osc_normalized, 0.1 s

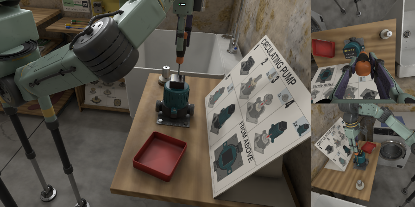R 594 298 242, 0 0 -100, -11 99 0, 31. Base. Camera 790 -364 511, -31 74 -60, 92 40 2

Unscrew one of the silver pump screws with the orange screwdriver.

[0.001, 0.002, 0.002, -0.001, 0.003, -0.345, 0.64, 0.000, 0.000, 0.000]
